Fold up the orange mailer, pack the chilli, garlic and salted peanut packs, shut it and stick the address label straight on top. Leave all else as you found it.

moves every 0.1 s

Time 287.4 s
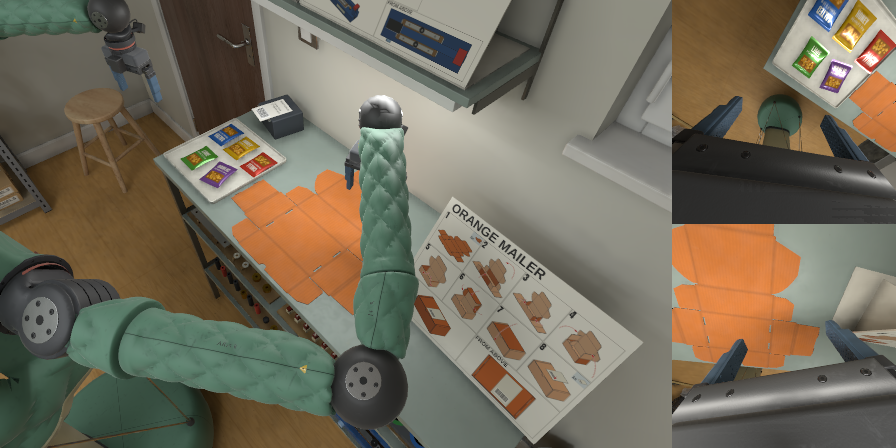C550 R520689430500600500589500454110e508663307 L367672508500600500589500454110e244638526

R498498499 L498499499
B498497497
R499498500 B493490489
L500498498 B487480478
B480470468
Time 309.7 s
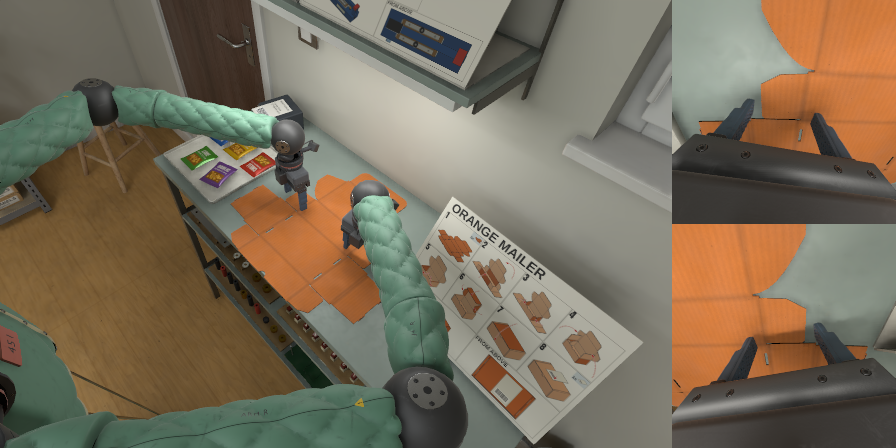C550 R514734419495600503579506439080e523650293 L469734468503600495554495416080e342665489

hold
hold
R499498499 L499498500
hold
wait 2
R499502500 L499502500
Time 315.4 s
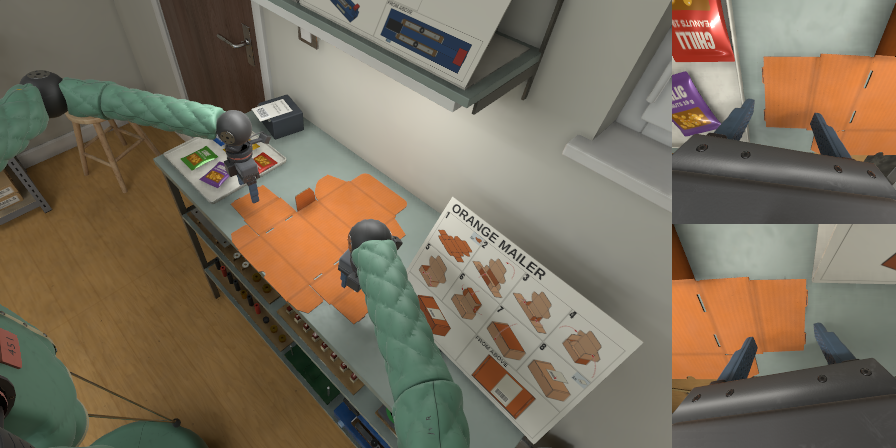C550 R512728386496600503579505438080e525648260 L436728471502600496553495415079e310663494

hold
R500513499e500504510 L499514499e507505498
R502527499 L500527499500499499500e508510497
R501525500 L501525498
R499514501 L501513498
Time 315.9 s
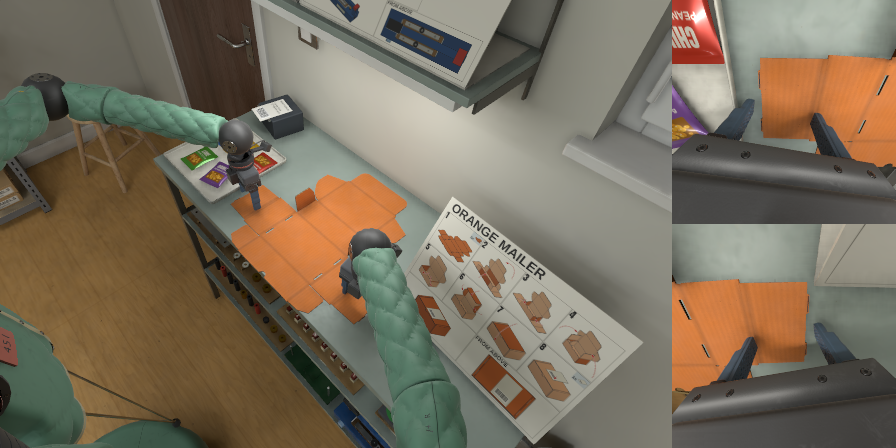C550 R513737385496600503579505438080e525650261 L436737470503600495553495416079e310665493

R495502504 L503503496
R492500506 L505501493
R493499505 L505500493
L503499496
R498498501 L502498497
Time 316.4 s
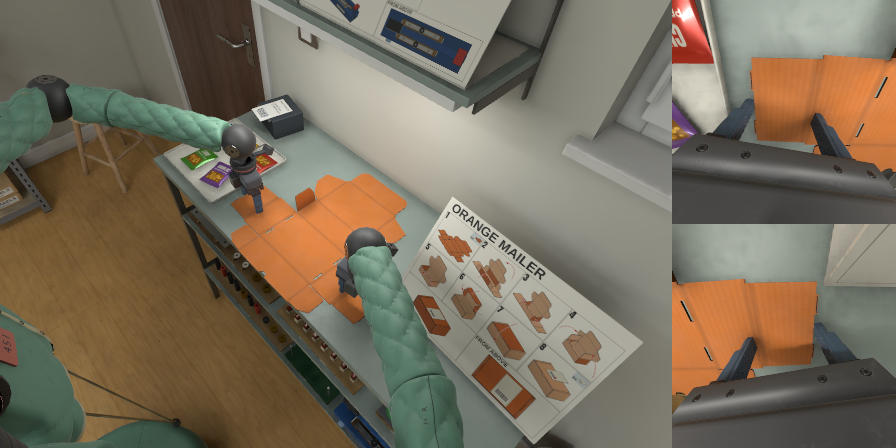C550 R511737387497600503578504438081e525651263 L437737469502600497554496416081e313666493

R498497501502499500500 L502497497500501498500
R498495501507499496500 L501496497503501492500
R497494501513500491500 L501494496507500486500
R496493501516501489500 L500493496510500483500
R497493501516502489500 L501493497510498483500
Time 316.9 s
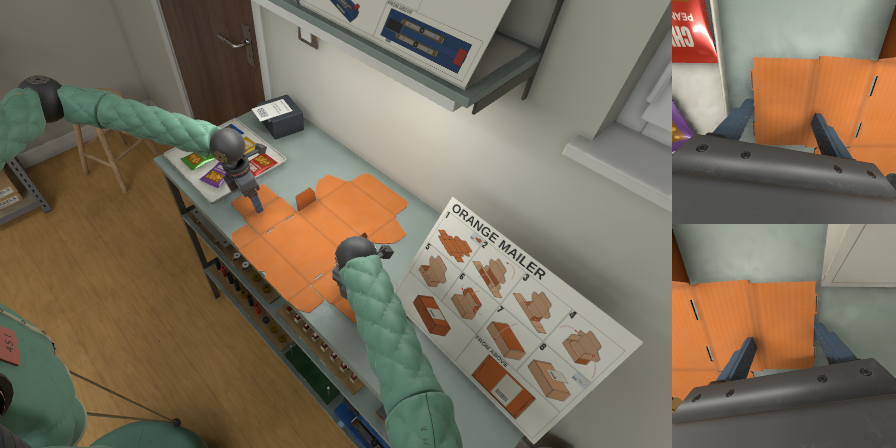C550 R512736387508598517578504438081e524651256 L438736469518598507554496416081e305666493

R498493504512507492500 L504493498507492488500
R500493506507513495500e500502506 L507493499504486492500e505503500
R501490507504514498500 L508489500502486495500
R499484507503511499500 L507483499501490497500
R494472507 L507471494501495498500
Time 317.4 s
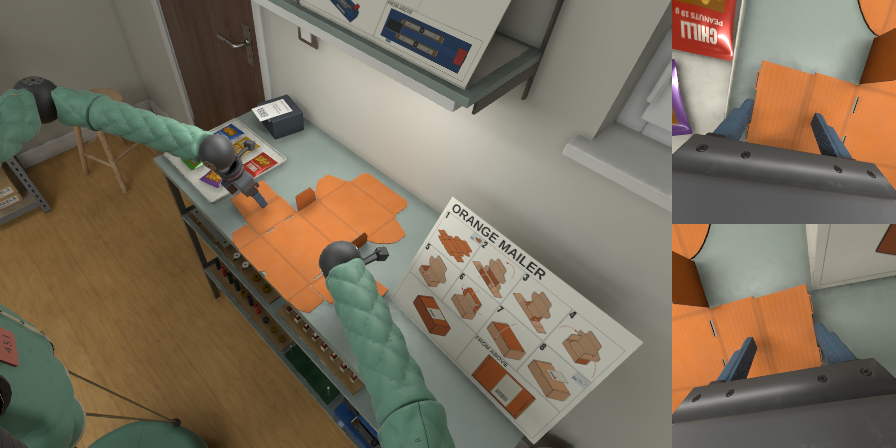C550 R512732390522594525565504424081e524651255 L440732469527594520569495428081e304667493

R490461509 L508461489
R485456514501500500500e502485519 L512457483
R481455519 L518455479
R477458525e503483534 L523458475
R473464528e501486539 L526463472e540490500
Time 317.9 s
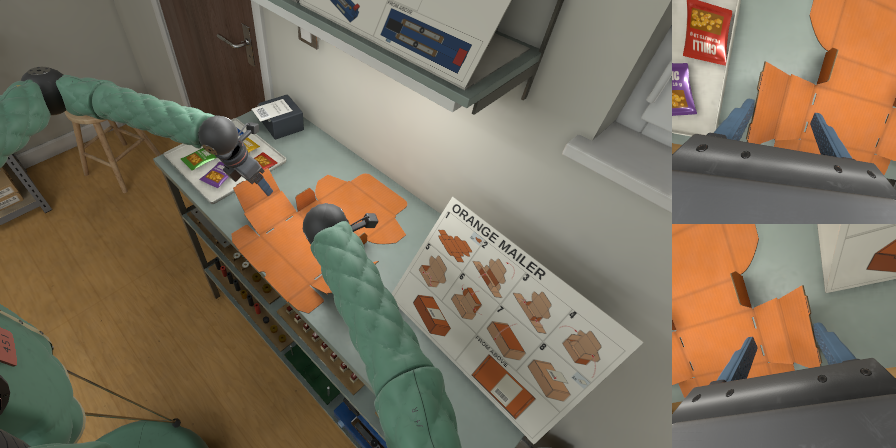C550 R505711398523594525564505424080e525643263 L448711461528594521570495429080e314660494

R471471530e500489542 L528471469e544490498
R475480525 L524480473
R496498502 L502497496
R519514477 L478514521
R529526465e501514463 L467527531
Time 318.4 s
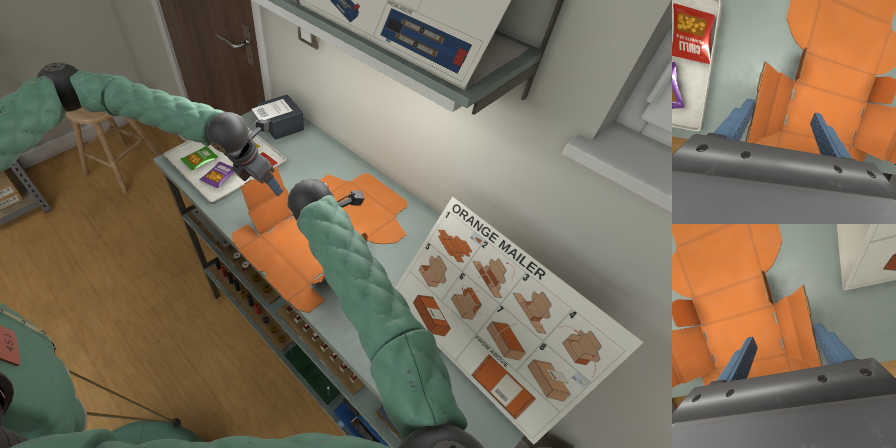C550 R500706403523594525564505424080e525641269 L452706456528594521570495429080e321658494

R528531466 L469531530499500500500e463513500
R525534471498498502500 L472534528498502502500e469510499
R521534472496496504500 L473533524496504504500e475509498
R505524469495497505500 L469524507495503505500e479507498
R487509467495499505500 L466509489495501505500e481501499
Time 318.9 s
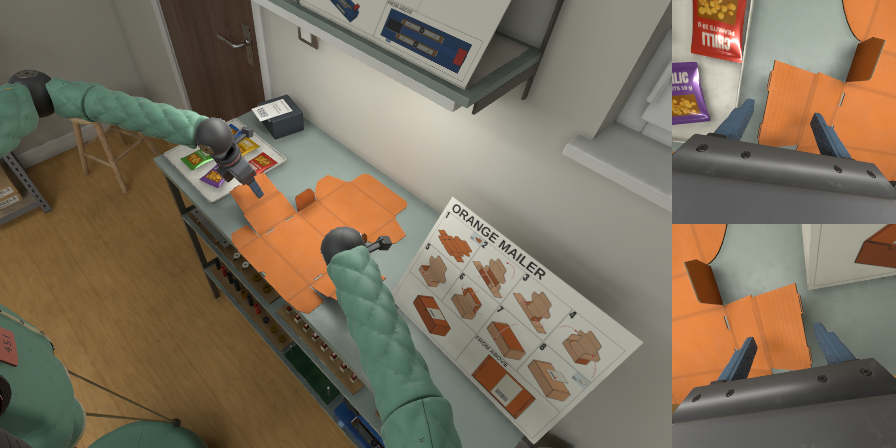C550 R511723386517596522567505426080e524646252 L437723468524596515567495426079e302663494

R469500468496500505500 L465500472496501505500
R459499471495499505500 L469499461495502505500
R454502491494494506500 L488502454494506506500
R453506512493489507500 L508506452494511508500
R456511528490487509500e506505559 L524512454492512510500e558510500
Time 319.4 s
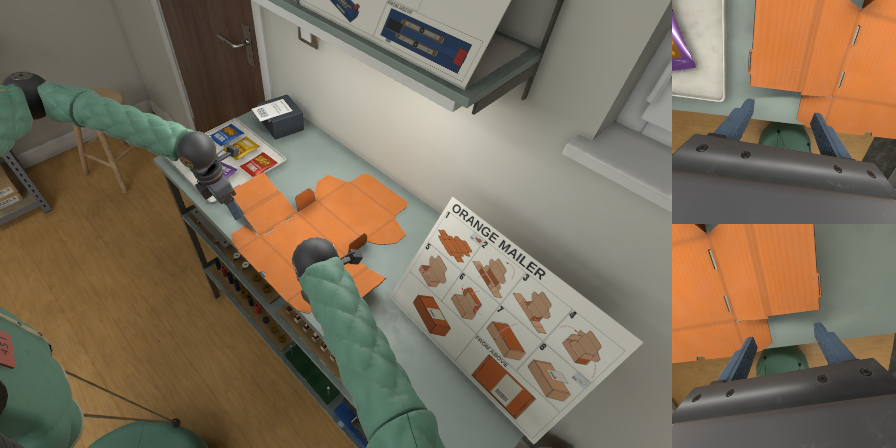C550 R490724378506599514573505431080e524648253 L427725448514599504561495421079e303664494

R462513531489489509500e504505564 L528513460492510512500e562509498
R476507521493494506500 L519507475495506508500
hold
R496496497
hold
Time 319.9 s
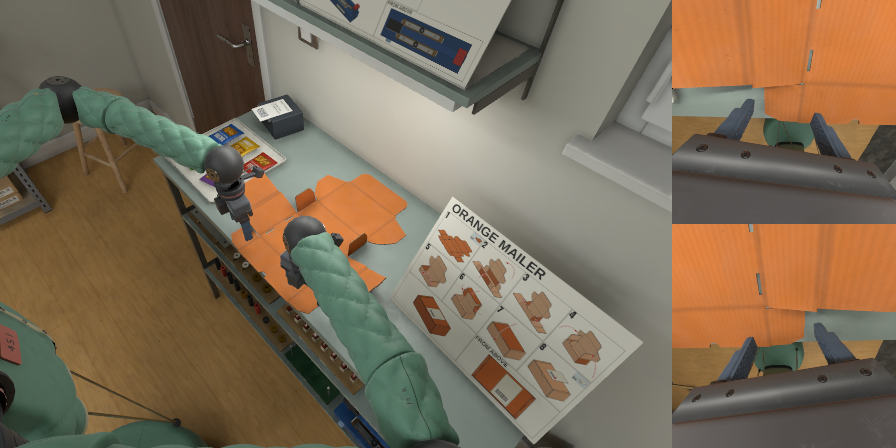C550 R480728387496600503579505439080e525649269 L435728437503600496553495416079e319666493

hold
L501501501499500500500
R501501502
R501501502
R500500500
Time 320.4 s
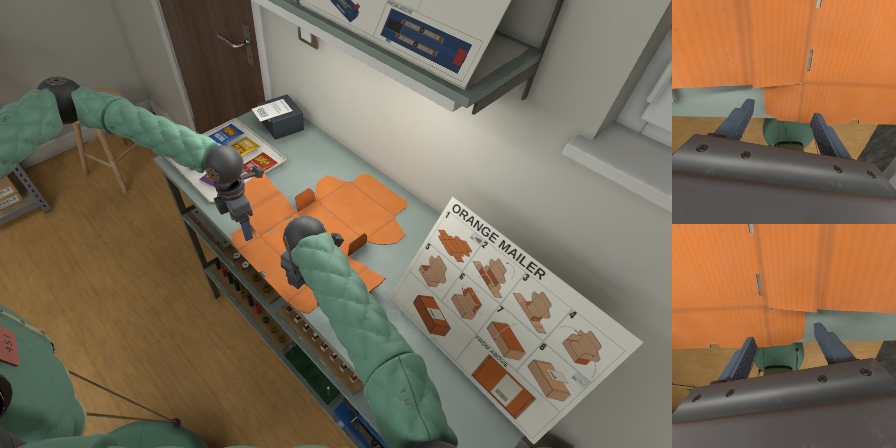C550 R480729388496600503579505439080e525649270 L435729437503600495553494416079e319667493

hold
hold
hold
R499513498 L499514498
R498526497 L498527497
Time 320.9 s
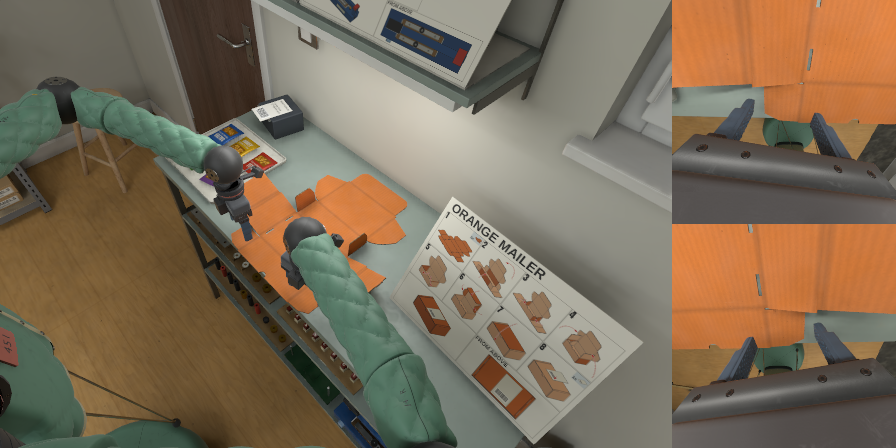C550 R480731388496600503579505439080e525650269 L435731437503600495553494416079e319668493

R498523498 L499524498
R498510500500500500500 L501511498
R495503503 L503503494
R492501506e499502516 L506501491
R492501506 L505501492
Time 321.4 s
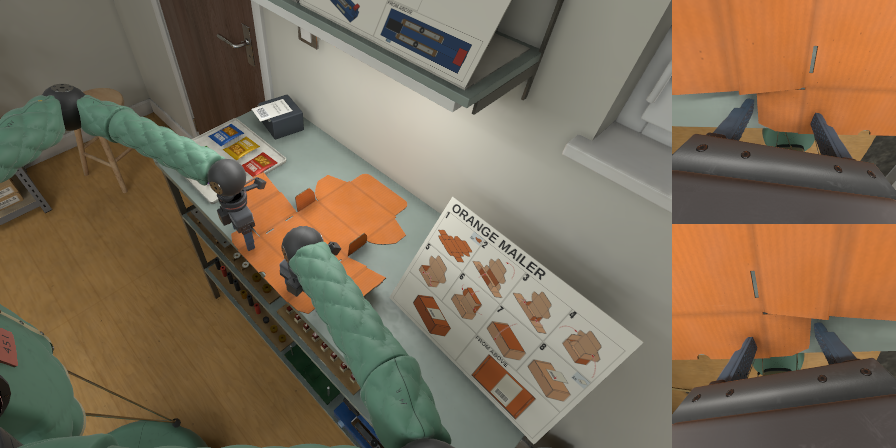C550 R479737388497600502579504438081e525654272 L436737435502600496554496416080e321671492

R496500503 L503500496
R497499502 L502499497499501499500
R497498502502499501500 L502498497500501498500
R497496502508499497500 L502496496503501492500
R496495502514500492500 L501495496507500486500
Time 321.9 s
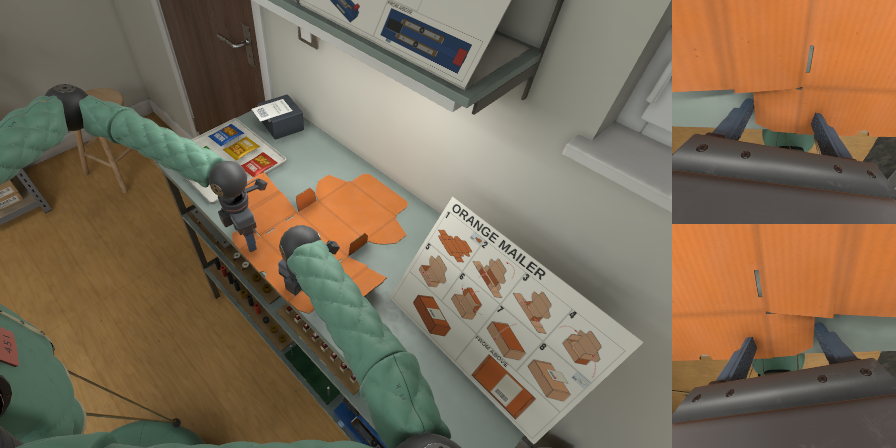C550 R479737389499600505578504438082e525653272 L437737435505600499554497416082e321671492

R495494502517500489500 L501493495509500482500e484501501
R495493502516501489500 L502493495510499482500
R497493505512507492500 L505493497507493487500
R499493508508514495500 L508493498504487492500
R499492509505514497500e500501514 L508492498502487495500
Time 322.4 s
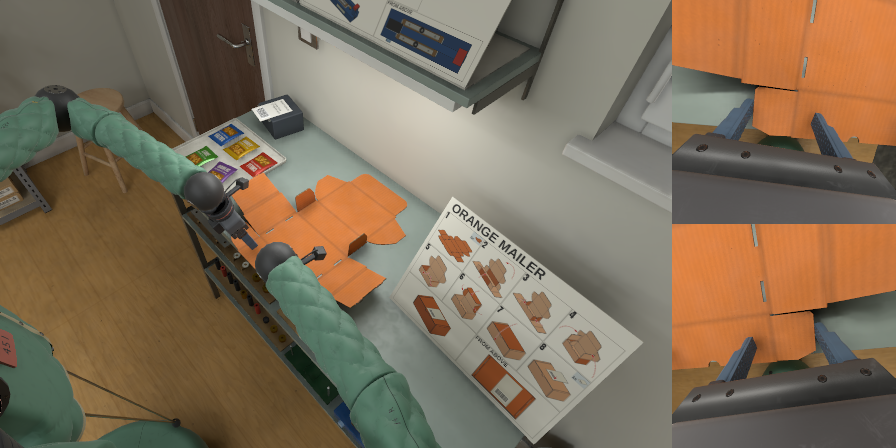C550 R479734390520595524571504430082e524656267 L438734435527595517563496422081e316673492

R498489508503510499500e500500512 L507490496501490497500
R493485509e500499512 L508485493500495498500
R489483510502501501500e500496514 L510483488499499498500
R486485513 L512485484
R484489515502499502488 L514490483497501498488
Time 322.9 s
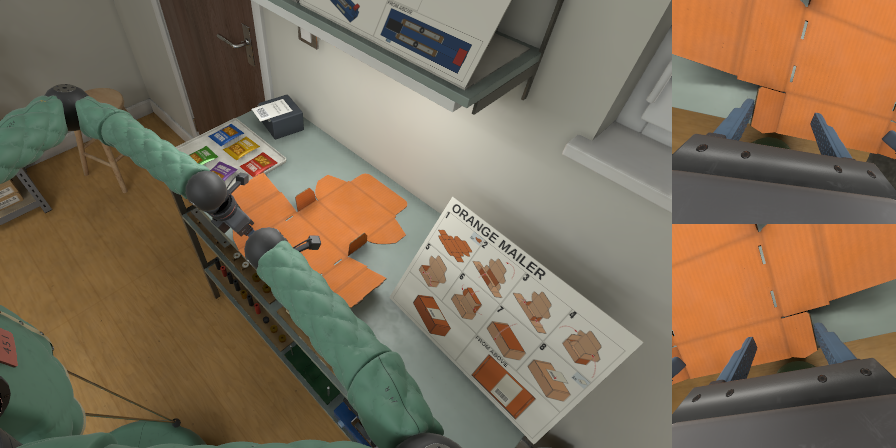C550 R476727394524594524564503423081e525653274 L442727432527594522570497428080e324671491

R485491514503497508500 L512491485492502497500
R487491511505496514477 L509491487486504497475
R489496507506496517500 L506495489483504496500
R491501506507497518485 L505501491482503495485
R494506505507498518500 L504506493481503495500e481514498
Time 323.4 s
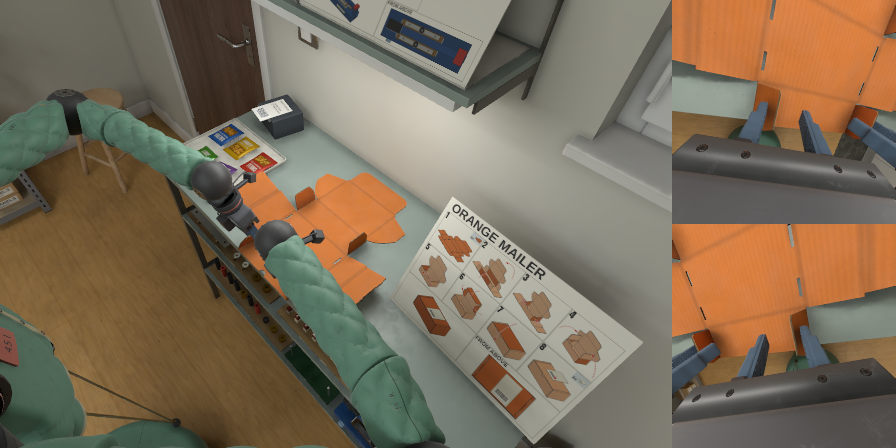C550 R470726400500595532565525428039e524657270 L447726426532595497565476428040e320675491

R496509504506497518500 L504509496482503495500e481514498
R495511505506496517500 L505510495483503495500e484516497
R494511505505496516500 L505512494484504496500
R494511505501496512500 L504511494487504499500
R495510504499496509500e499508508 L503510495491504502500
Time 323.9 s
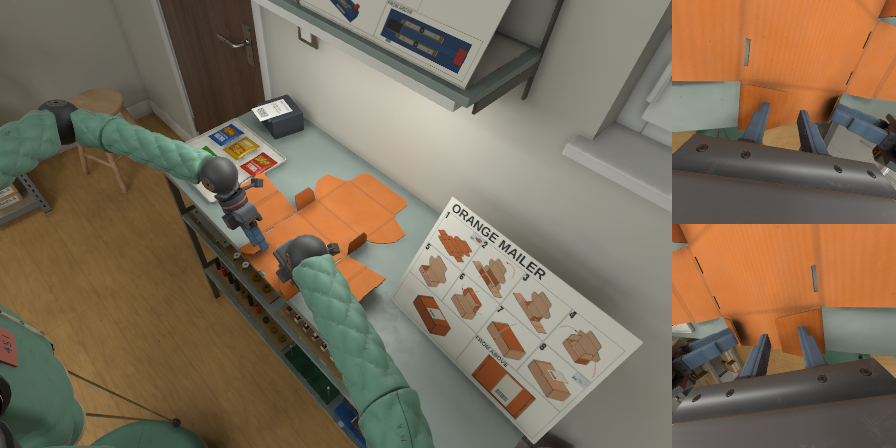C550 R468731403471588539559548435039e523665263 L449731423536587468559452435040e313682489

R496506502498497505500e500504509 L502505497495503502500
L500502498
hold
hold
hold
R498498500500500499500 L499499499501500501500
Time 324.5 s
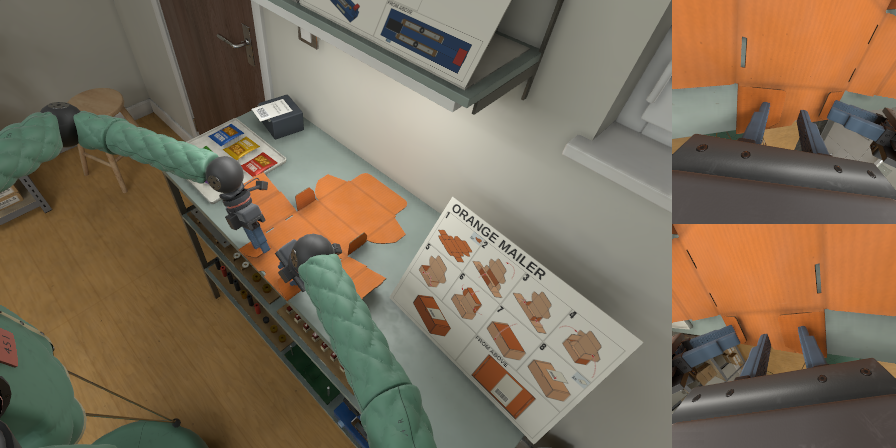C550 R468733403466587536558549435039e523665264 L450732423534587463558450436040e314683489

R501485497496500496500 L496485502505500505500
R505469493491500491510 L492470506509500509510
R511461486488500488500 L487461512513500511500
R514465481488500487487 L483464516514501512500e517465507
R509479483494501486500 L489474514512507508500
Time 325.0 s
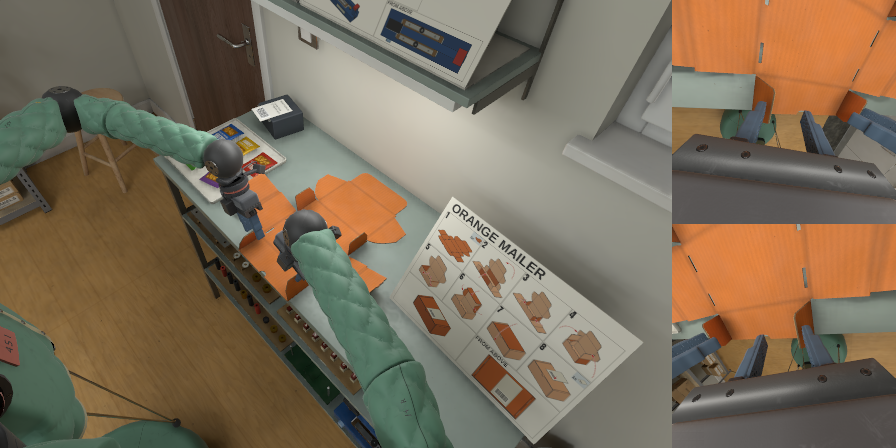C550 R472720398480595522564530429044e525653268 L445720428520596479564471429050e320671492

R502492489502502484500e501488502 L498484509509513503500
R498499491506503483500e501493499 L502491507508517501500
R497499492508503482500e500497501 L503491508508518500500
R497500492508502483500e500500501 L502491507508517499500
R496500491508502483500 L502491506508517499500
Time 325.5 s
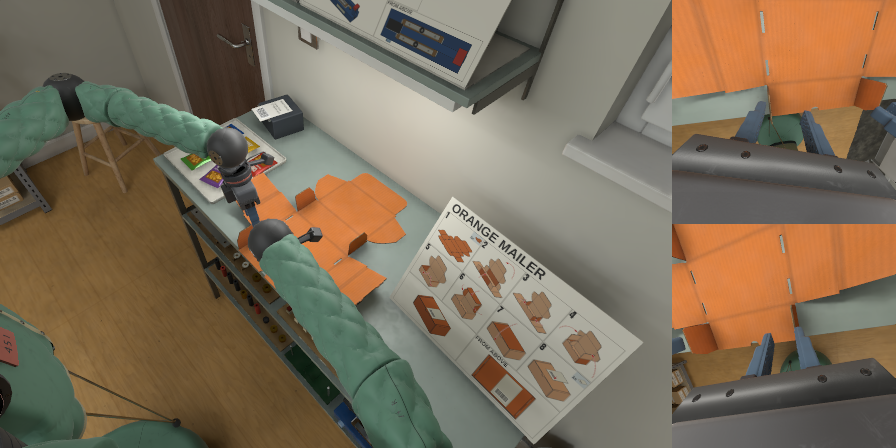C550 R472718394511594531568516428030e525649267 L446714432513598489541484410050e325664493

R496499491508502483500 L503491506508517500500
R496499491508502483500 L503493507508517500500
R497500492507502483500 L504494507507516500500
R496500492507503483500e501508510 L504494507507516500500
R496500492508503483500e500510511 L504495507508517500500
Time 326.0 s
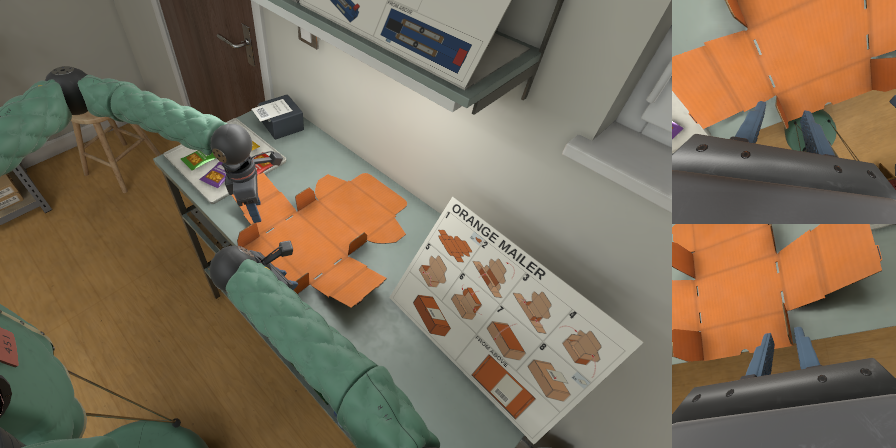C550 R470719389540581543568504427030e525652269 L448711436512599499511497401050e329659493

R496499493508502485500e499510510 L504496507508517499512
R497499495505501490500 L504496506508517499500
L504497506508517500500
L504498506507517500500
L505498507507516500500
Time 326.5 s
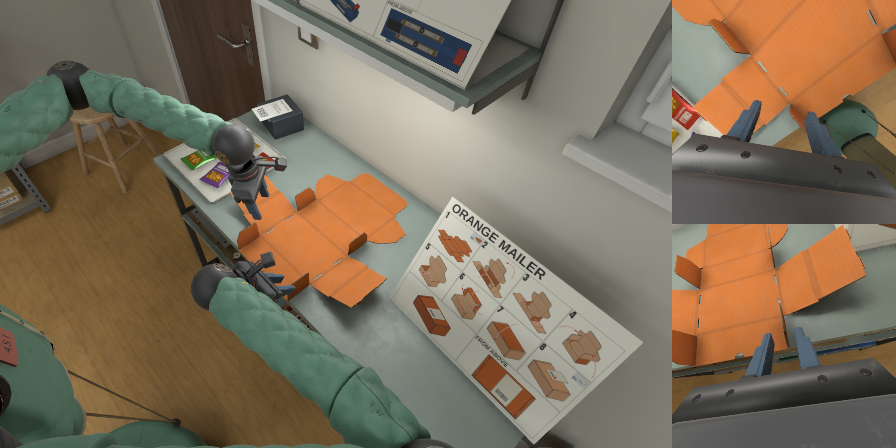C550 R470719387552571547567500426030e525655272 L451710440514599509479511403062e331656493

L505498507508516499500
L505497507508517499500e507493499
L505497507507517500500
L506498507507516500500
L506499508508516499500
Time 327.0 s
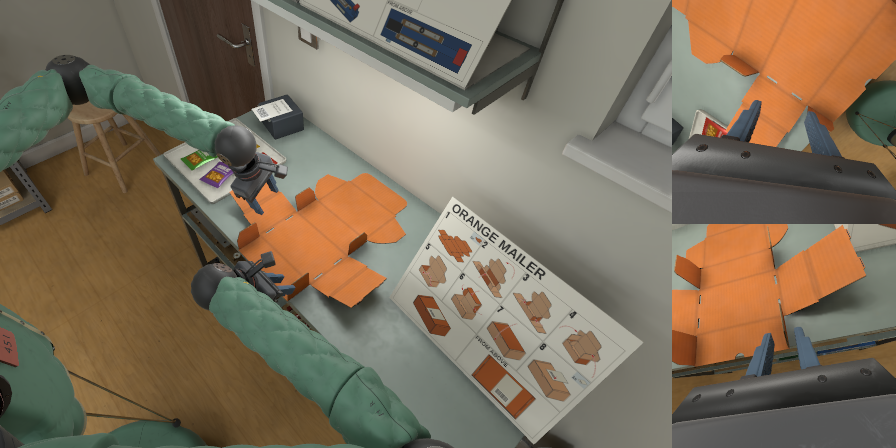C550 R470719387552571547567500426030e525655272 L454709444518597517450524417062e332652493

L505498508508517499500
L505498507508517500500
L506498506507516500500
L504498504504509499500
L500498501501503499500
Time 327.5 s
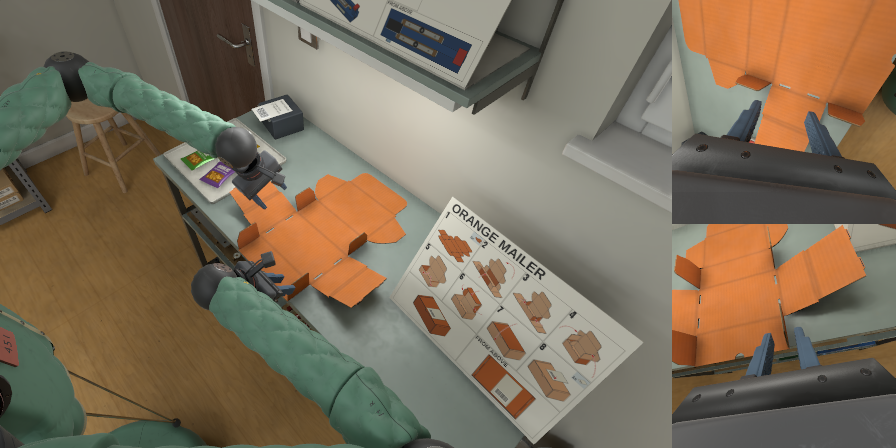C550 R470719387552571547567500426030e525655272 L458709448525594523430534437062e332650493

L499499499
hold
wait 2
R498498499
R497497498
R497497498
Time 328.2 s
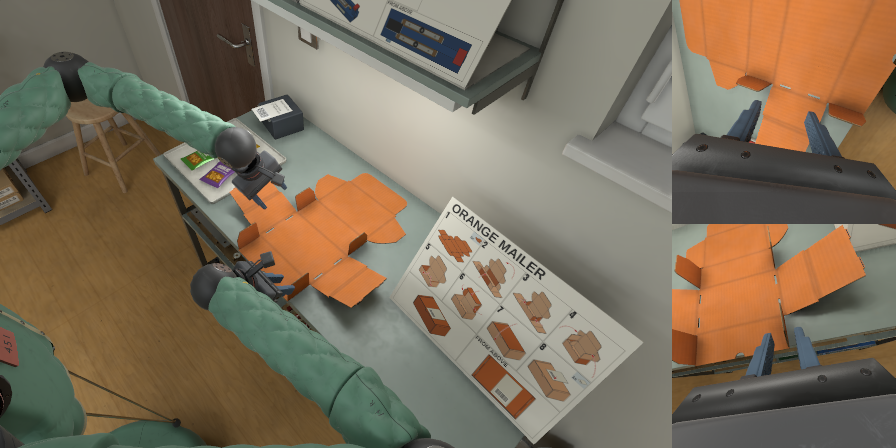C550 R469719387552571547567500426030e525655272 L458709448525594523430534437062e332650493

hold
hold
R507513506 L499498501
R513527512500499500500e498514502 L499498501501499500500
R515530514e498513504
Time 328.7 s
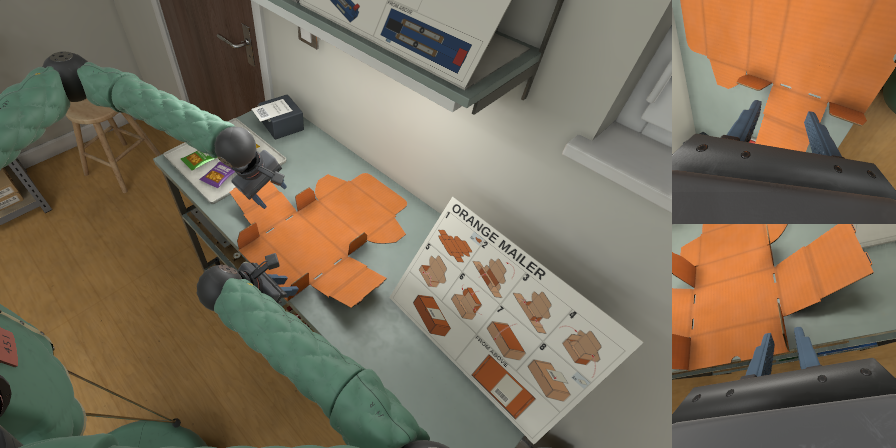C550 R472724390552571547567500426030e524658272 L458709448525594523431534437062e332650493

R513526512e499510504
R507514507
hold
L499498500
R498499499500500500470
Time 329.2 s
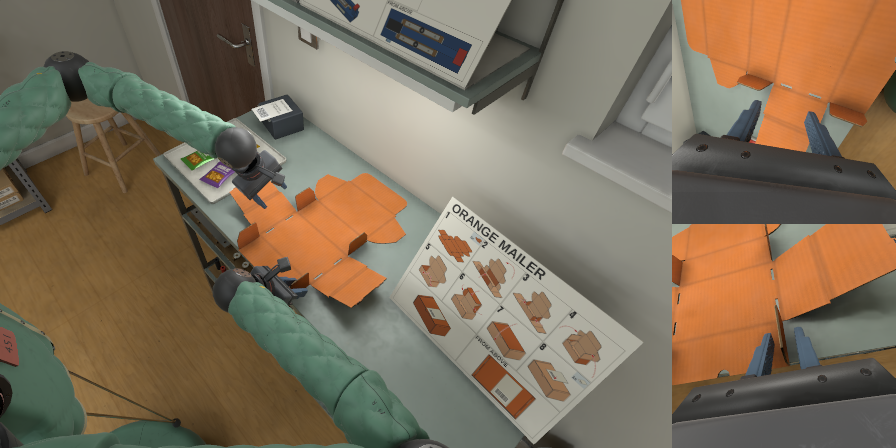C550 R476731393552571548568500426030e524660273 L458709448525594524431534437062e332650493

R499499499
hold
hold
R499498500499500501500
R500496501495500506500
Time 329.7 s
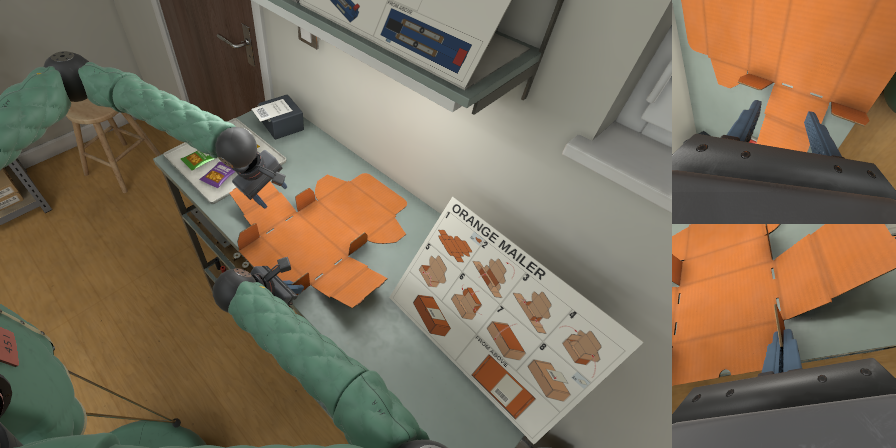C550 R476731393551572547568500426002e524660273 L458709448525594524431534436062e332650493

R502495502490500511500
R503494503487500513500
R503494503486500514500e501484508
R503494503487501515500e501484508
R503495503486501515500
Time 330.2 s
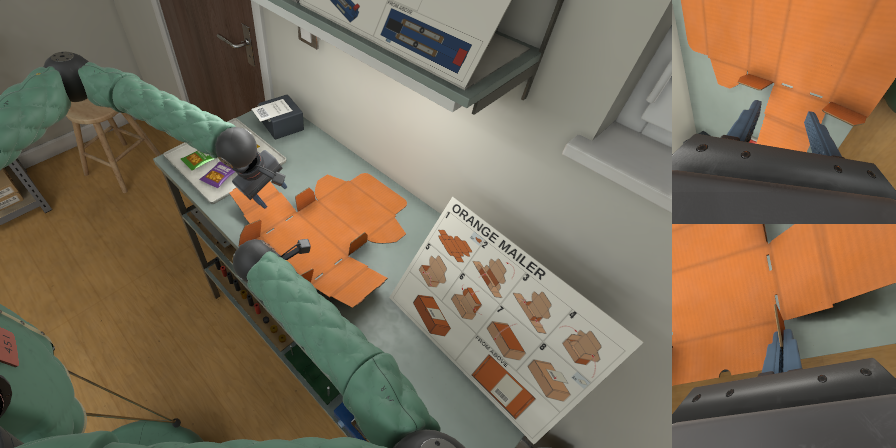C550 R477729394533590530568500426002e525652274 L458709448525594524431534436062e332650493

R503495504486500515500
R503496504486500515500
R504497504487500514500
R504497504487500514500
R504498504486500515500
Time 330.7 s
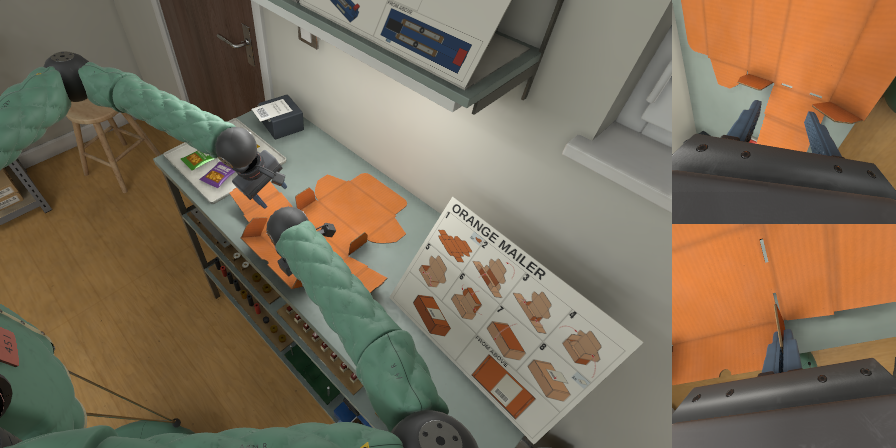C550 R480727397507599507568500426002e525649279 L458709448525594524431534436062e332650493

R504498504486500514500e498502521
R505499504486500514500e497504524
R504499504486500514500e497506523
R504500503486500514500
R504501503486500514500
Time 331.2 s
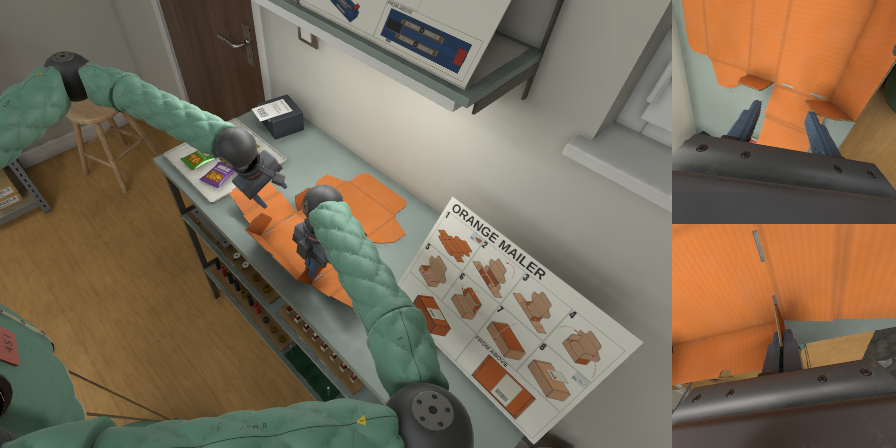C550 R482727399481597483568500426002e524650288 L458709448525594524431534436062e332650493

R505501504486500514500
R505502504487500514500
R504502503487500514500
R503503503486500514500 L499500499
R503504503486500514500 L499507499
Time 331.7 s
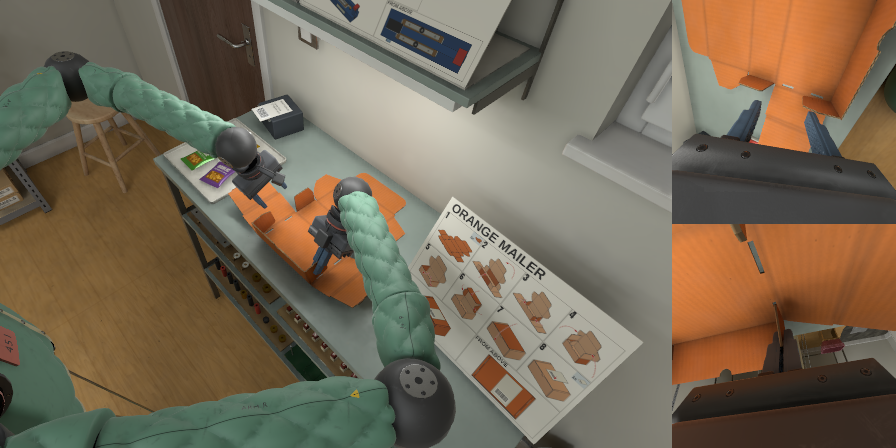C550 R485728402457581461568500426002e521657300 L458709448525594524431534436062e332650493

R503503503487500513500e490516530 L499515499e504508499
R502502501492500508500 L499517499
L499514499
L499509498
R499500498501500499528 L499505498
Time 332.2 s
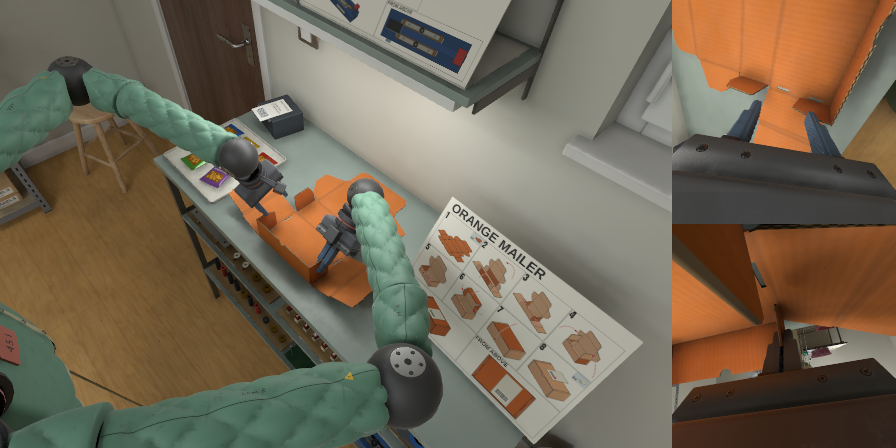C550 R486729403447570452568500426002e519660306 L458717448525594524431534436061e332653493

hold
hold
L500504499
R502496501 L500503499500500500500
R510481508
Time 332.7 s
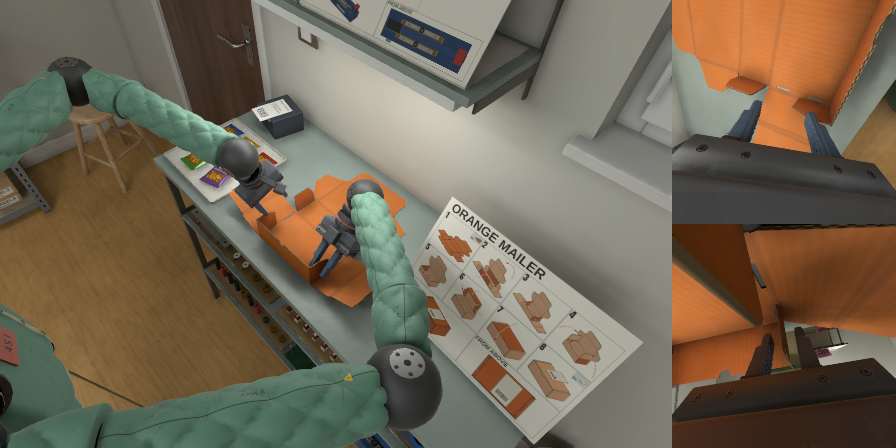C550 R487729403447570452568500426030e519660306 L458717448525594523431534436061e332653493

R519467517e495479524
R528468526502500498500e493469532
R533479531503500496500e489479538
R536489534503500496500e485494540 L499503499
R538495536504500496500
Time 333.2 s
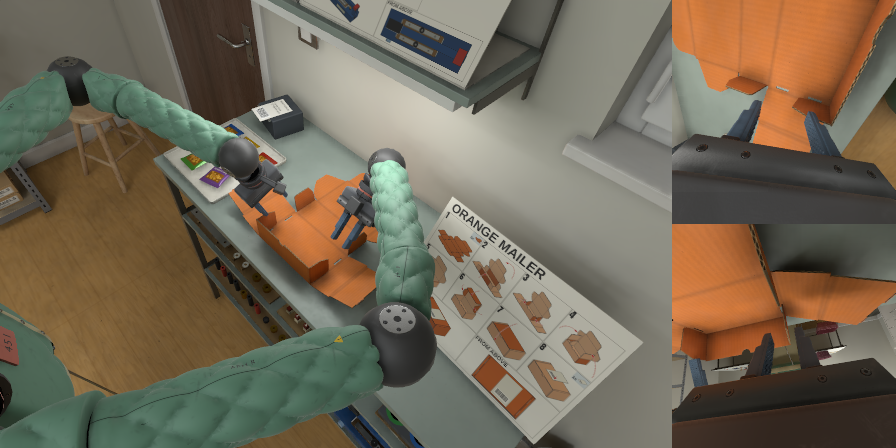C550 R502716417450573454567500426030e516648318 L458717448525594523431534436061e332653493

R539503536504500495500
R535506532504500495500
R522504519
R508501505
R500499498501499499500
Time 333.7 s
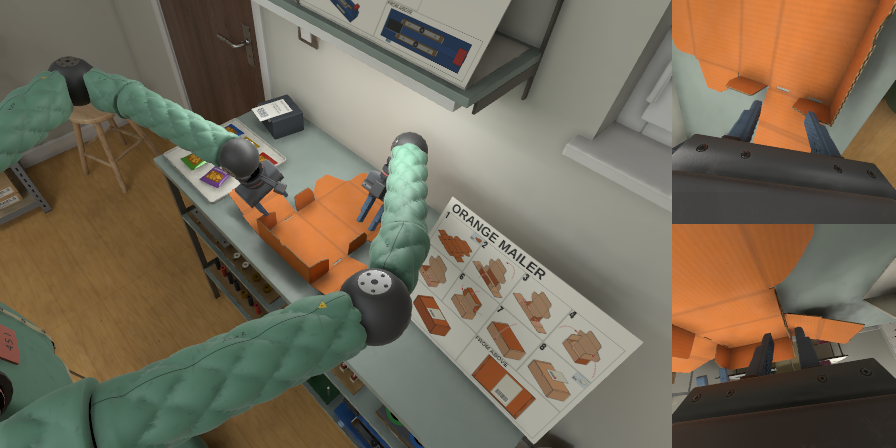C550 R517718431454578458567500426030e510650332 L458717449525594523431534436061e332653493

R499499498
hold
hold
R500502498e493503511
R498513497
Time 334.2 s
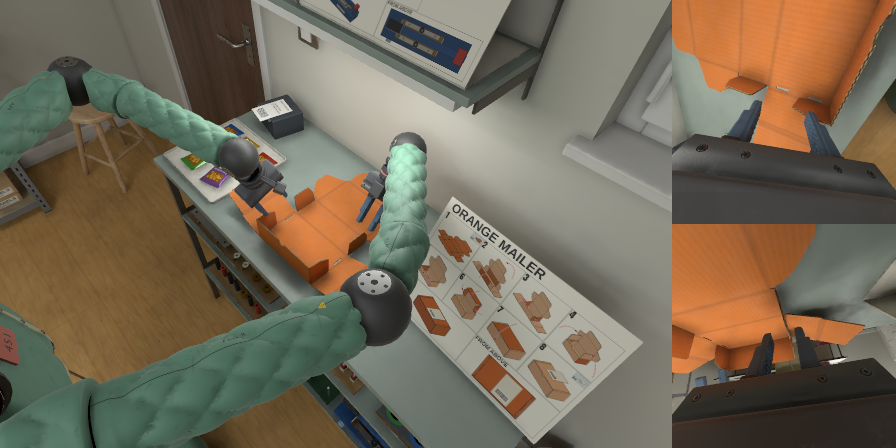C550 R516719431454578458568500427030e510650332 L458717448525594523431534436061e332653493

R496525496
R495530495
R496524496
R498512497
hold
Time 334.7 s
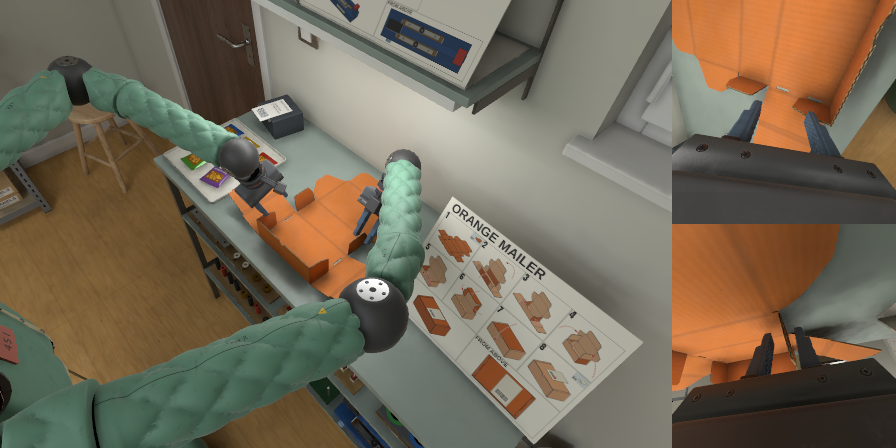C550 R515731429454578458568500427030e509656332 L458717448525594523431534436061e332653493

R499498498
R499499498500500499470
hold
hold
hold
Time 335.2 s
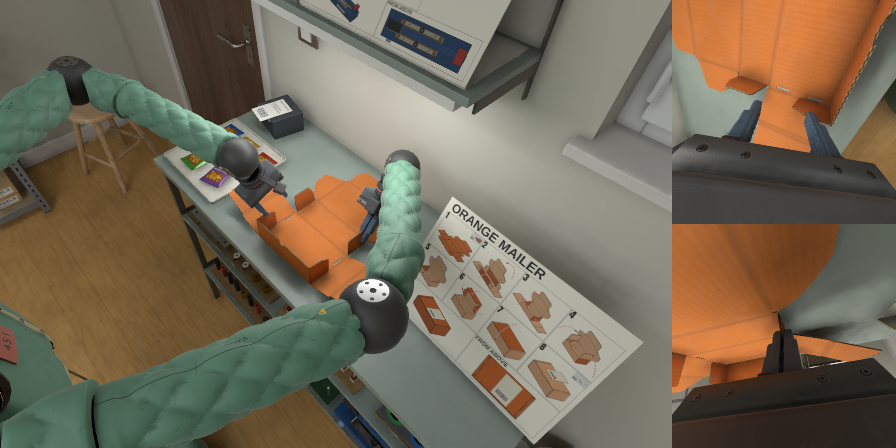C550 R514731429455579458568499427002e510656332 L458717448525594523431534436061e332653493

R500498499501500499500
R498495497506500494500e504495496
R497492496511500489500e510485482
R496490494514500486500
R495490494514499485500
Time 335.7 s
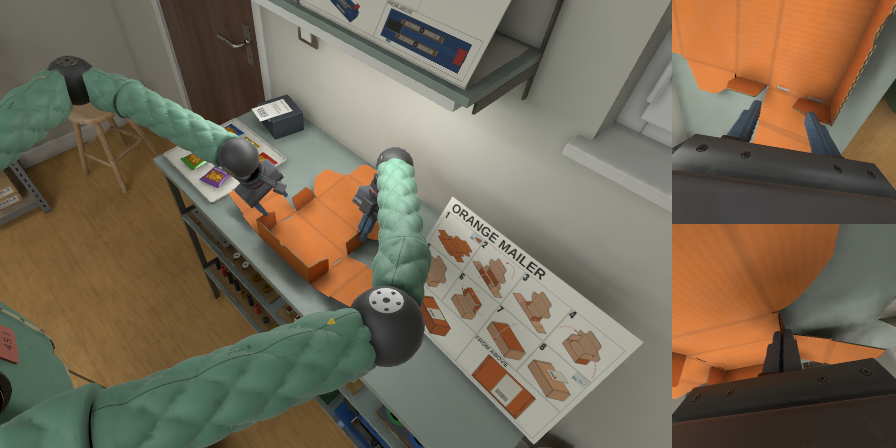C550 R513729428467589469568499426002e515649322 L458717448525594523431534436061e332652493

R494492494514499486500
R494491495515500486500
R494493494515500486500e509489475
R494493494514499486500
R493494493514499486500
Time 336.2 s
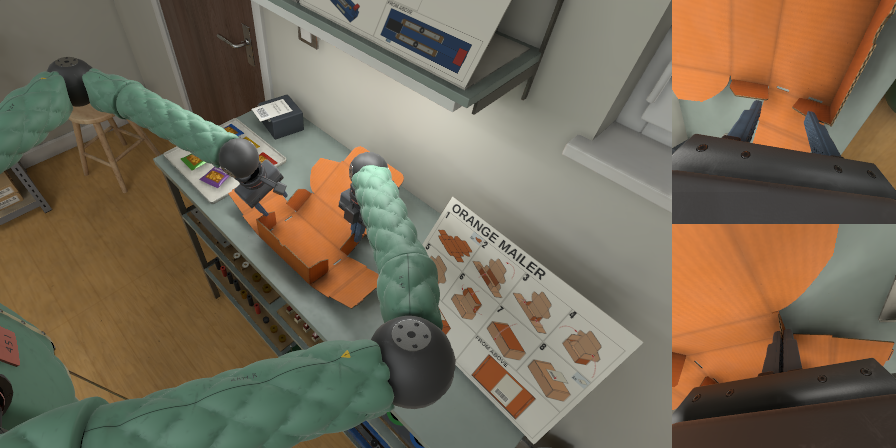C550 R511725425493599493568500427002e520641306 L458717448524594523431534436061e332653493

R493494493514500486500
R492495492514500486500
R492496492514499486500
R492497492514499486500e503499485
R492498492514500486500e502499488
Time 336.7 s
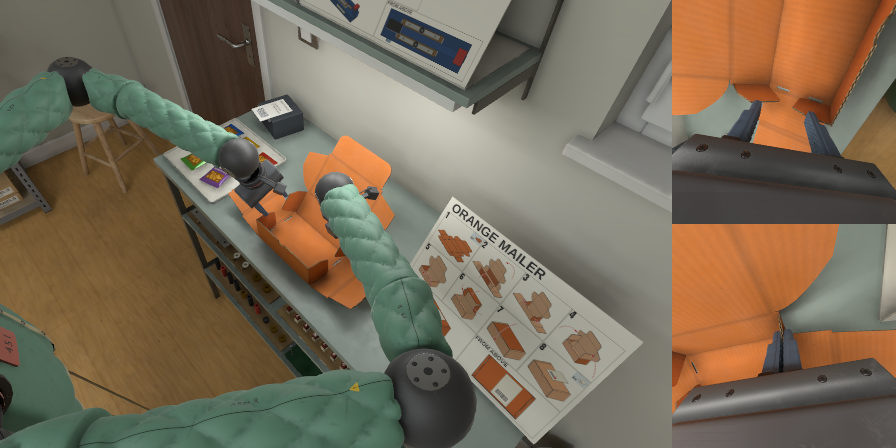C550 R507723422520596518568500427002e523637293 L458717448524594523430534437061e332653493

R492499493514500486500
R492499493514499486500
R492500493513499486500
R492501492513500486500
R492502493514500486500
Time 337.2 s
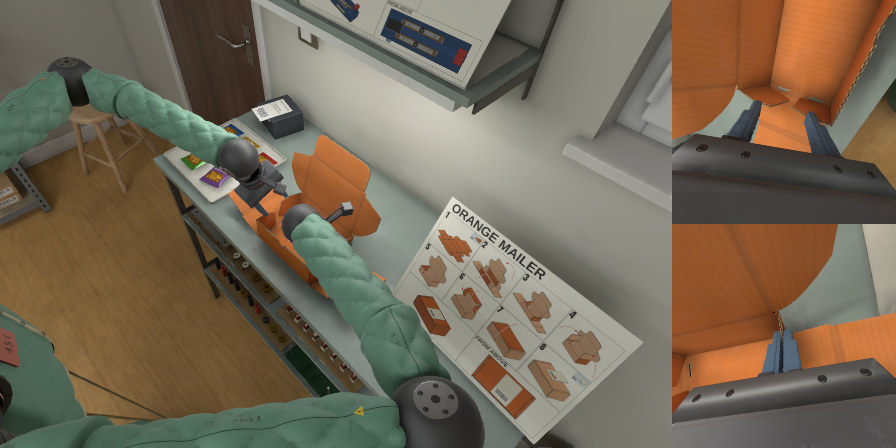C550 R503723418544580540568500426002e524640285 L458717448524594523430534437061e332653493

R492503493514499485500e501520495 L499503499499500500500e503504499
R493504493513499485500e500520497 L499505499495499504500e508503498
R494504493512500487500e499521500 L498507500491499509500
R496503496508500492500e499517501 L498509500490499511500
L499509500489499511500
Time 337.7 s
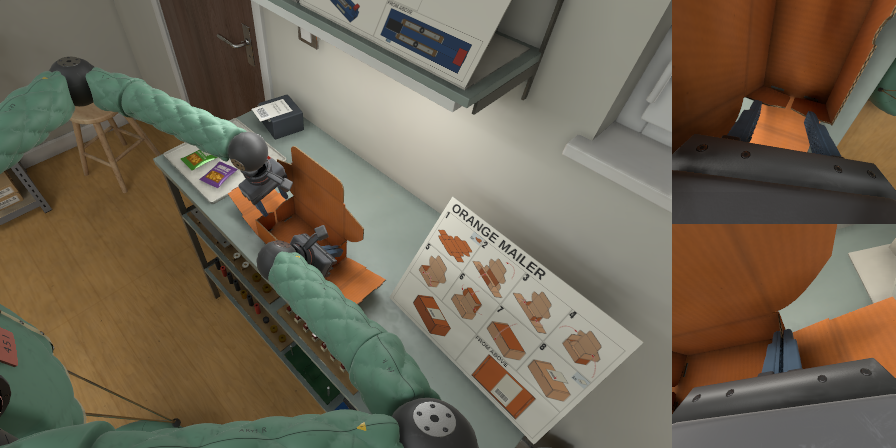C550 R500725415560557556568500427002e525649282 L457719448513598513428519433061e335653492

L499508499489500511500
R499501499500500500528 L499508499491500510500
L499506499495500506500
hold
R500499500
